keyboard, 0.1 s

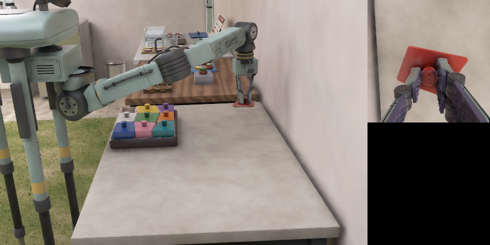R 216 469 1512, 1 100 0, -99 1 -12, 20. Base. Camera 1409, -1 35 94, 100 4 0

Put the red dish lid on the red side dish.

> a24 r4 w4 q6 x19
